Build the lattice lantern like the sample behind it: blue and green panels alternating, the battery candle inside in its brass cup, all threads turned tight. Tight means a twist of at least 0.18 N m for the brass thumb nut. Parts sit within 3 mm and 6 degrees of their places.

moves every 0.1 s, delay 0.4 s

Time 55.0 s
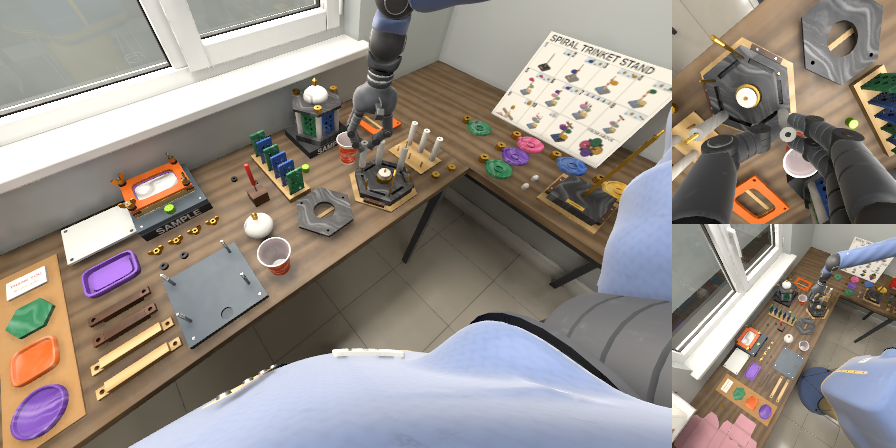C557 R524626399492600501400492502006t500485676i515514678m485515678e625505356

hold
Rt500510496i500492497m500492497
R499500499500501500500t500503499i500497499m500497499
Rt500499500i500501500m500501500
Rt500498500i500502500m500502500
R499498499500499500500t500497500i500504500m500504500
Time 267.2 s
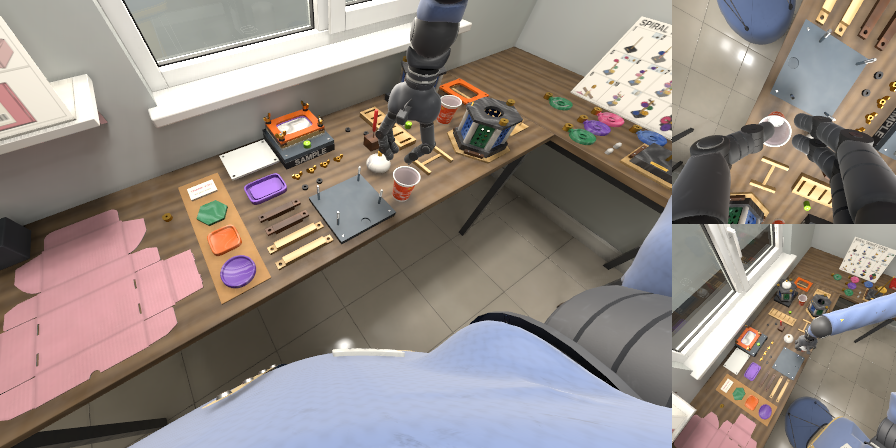C556 R544611374499600500417499555024t500476676i515522678m485522678e644496340

hold
hold
R498499499t500499500i500501500m500502500
R489497498500499500500t500496500i500504500m500504500
R476496496501497500500m500504500
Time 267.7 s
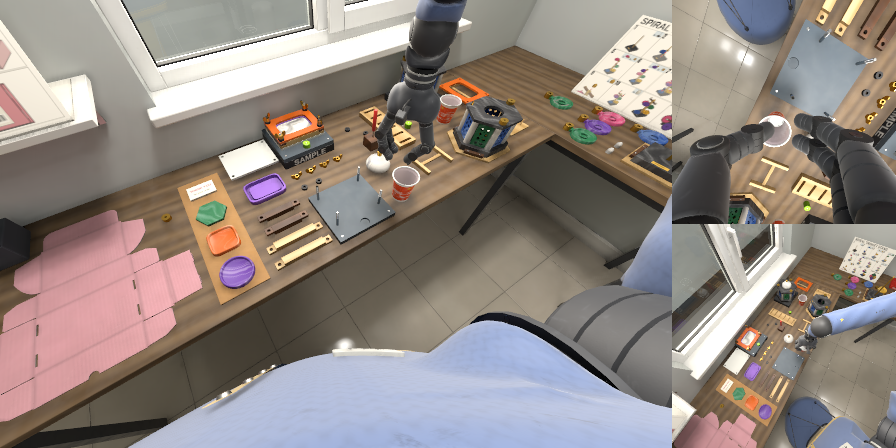C557 R543611373498600499417499555024t500476676i515522678m485522678e643496339

R459500494502494500500e470493520
R446505493502492501500e458493526
R439509493502490501500e451497530
R437511492502489501500e448499530
R437512492502488502500e446501527
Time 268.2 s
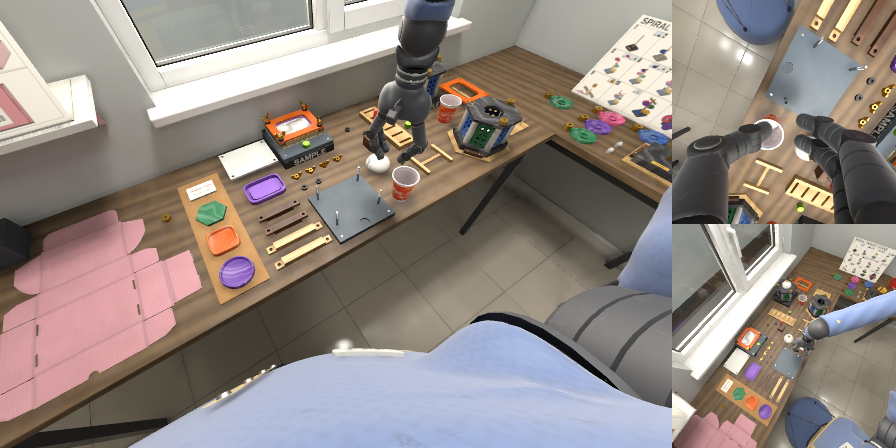C557 R538610373498600500416499554029t500473676i515525678m485525678e638495342

R436512491503487502500e445502525
R436512491503487502500e443504523
R435512492503486502500e442507521
R436512493504486502500e442507517
R436512492504485502500e441507514
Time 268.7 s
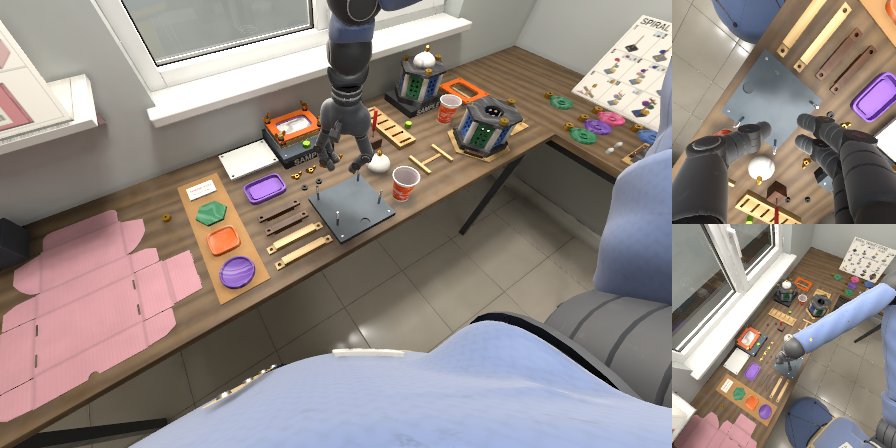C557 R503616369497600503406496534031t500472676i515526678m485526678e610491358

R436511492504485502500e439507510
R437512492504485501500e440509508
R436512492504485501500e440510505
R436512493504485501500e440511502
R437512493505485501500e440510498
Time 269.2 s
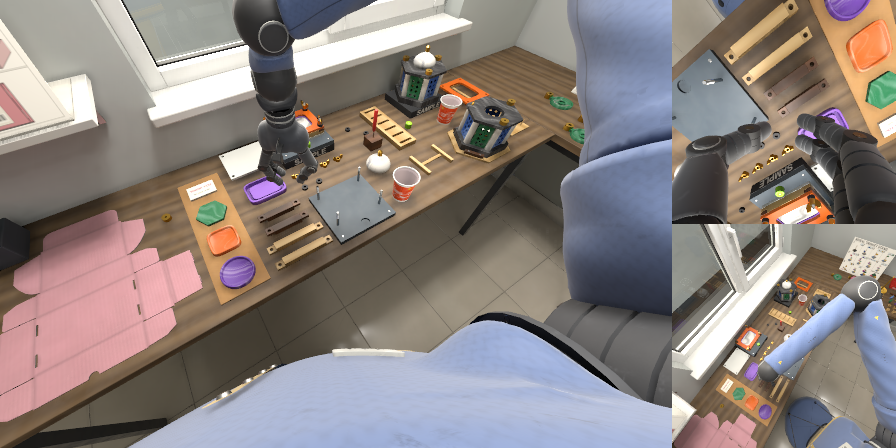C557 R469624364494599508401493508031t500472676i515526678m485526678e575493368

R436512493505485501500e440510495
R436512493505486501500e441512492
R436512493504487500500e440513489
R436512493504487500500e441515487
R436513493505487501500e443514484
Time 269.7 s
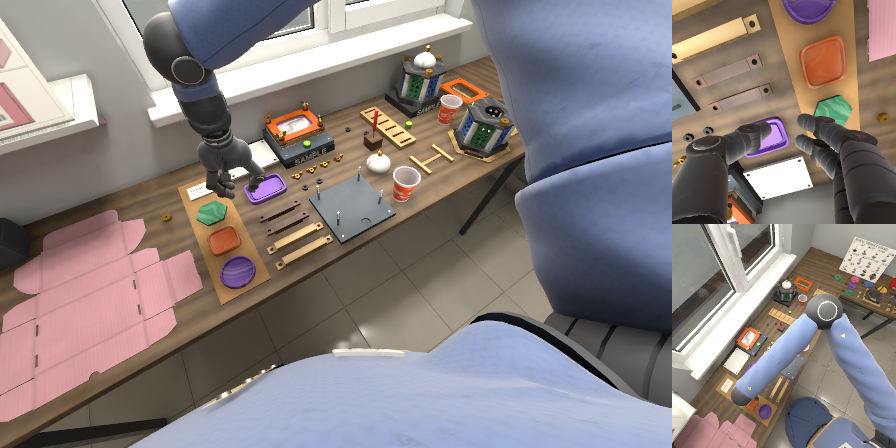C557 R434631361491599512402493479031t500472676i515526678m485526678e540496369

R437515493505488501500e444517482
R439516493504490500500e446519480
R448516494503492500500e454520482
R459516496503493501500e464518485
R474514498502495501500
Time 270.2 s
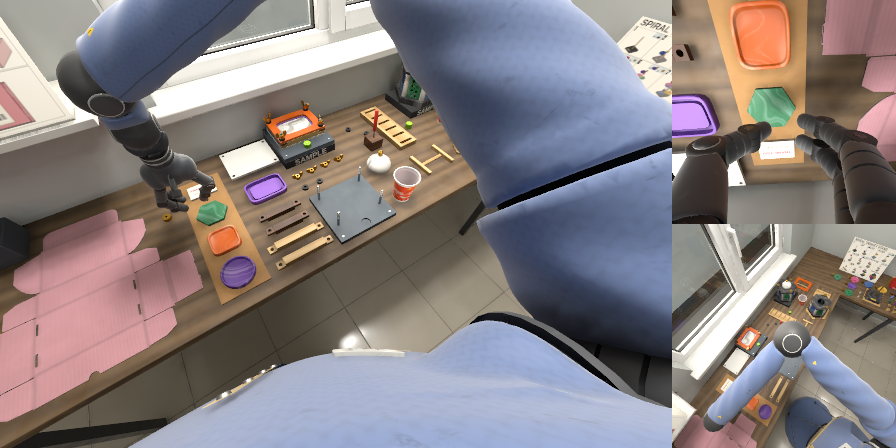C557 R400639357488598517410496456031t500472676i515526678m485526678e507502362

R487513500502497501500
R495509501
R500506500
R501503500
hold
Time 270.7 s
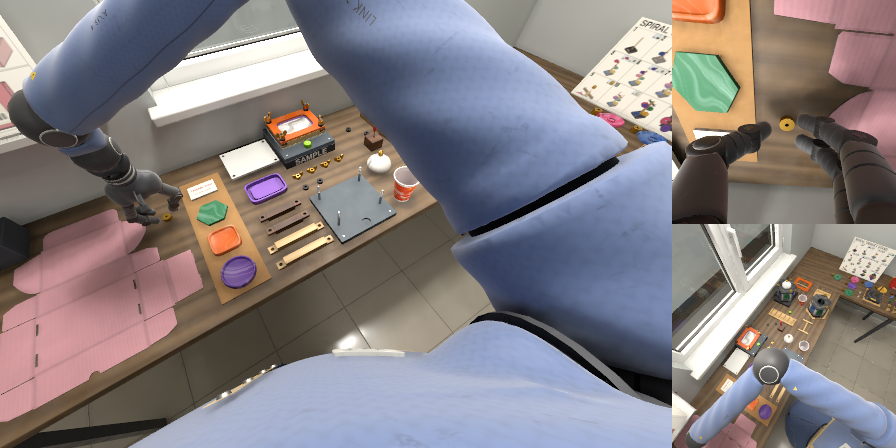C557 R378648354486597518417499445031t500472676i515526678m485526678e484511353

hold
hold
hold
hold
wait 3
R502498500
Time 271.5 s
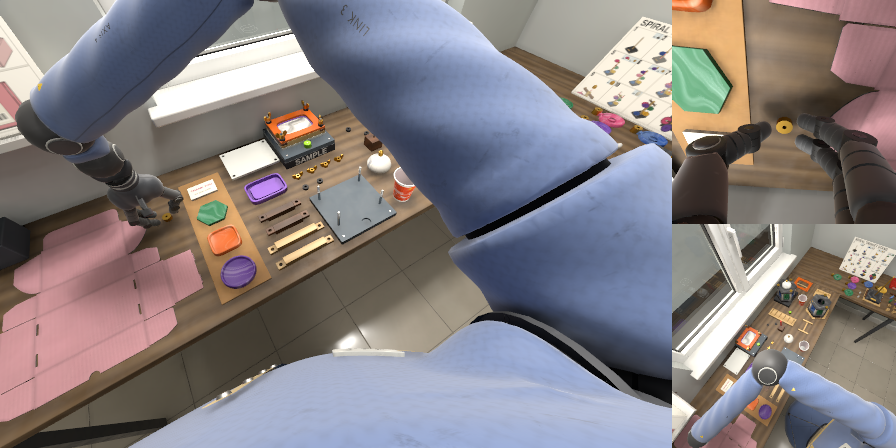C557 R377651354486597519417499444031t500472676i515526678m485526678e482514353

R503498500
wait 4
R499500501e500506502
R498500503e502512505
R498501503e503517507
R498501503e502513505
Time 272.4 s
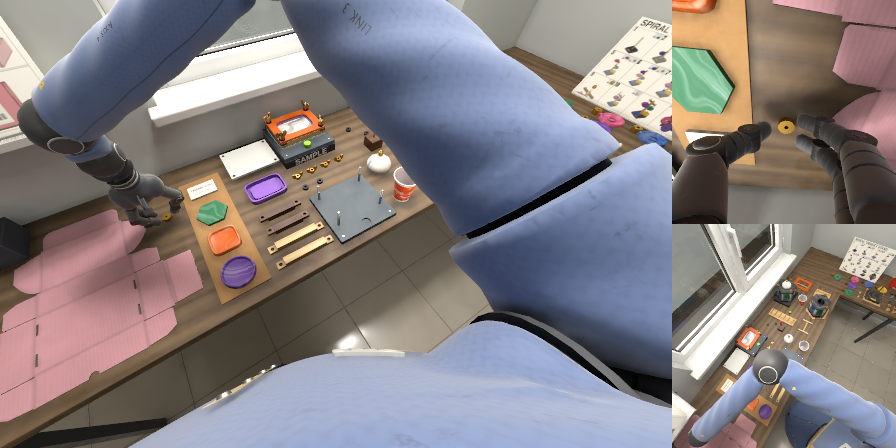C557 R377651355485597519417499444031t500472676i515526678m485526678e483514353

R499501503e499509502
R499500502
R499502500
R500504499
R500504499
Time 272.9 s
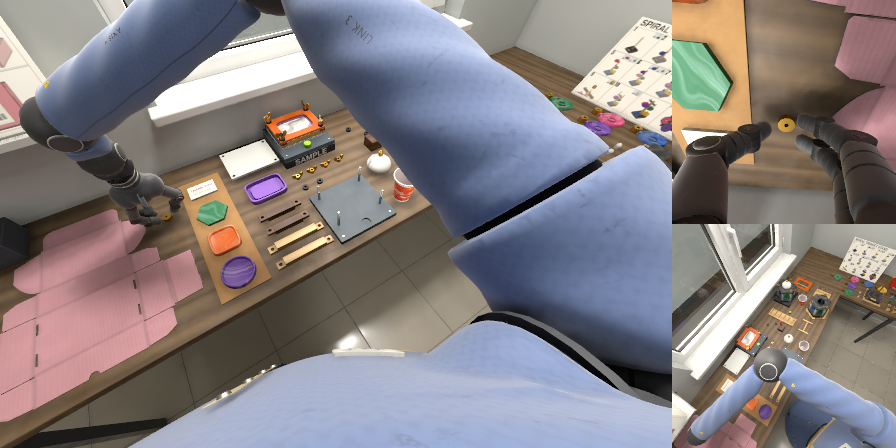C557 R376652356485597519417499444031t500472676i515526678m485526678e484518355

R501504500
R501504500
R501504500
R500504499
R500503499
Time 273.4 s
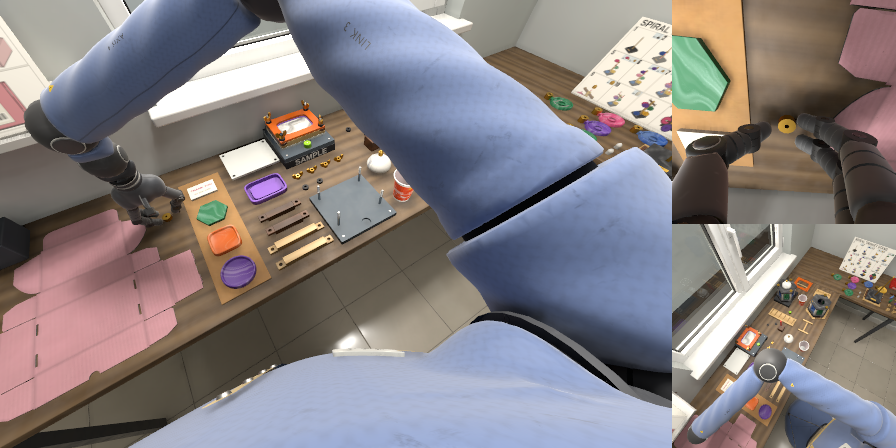C557 R376654357486597519417499444031t500472676i515526678m485526678e483520355

R501498499
Ri500502501
hold
hold
hold
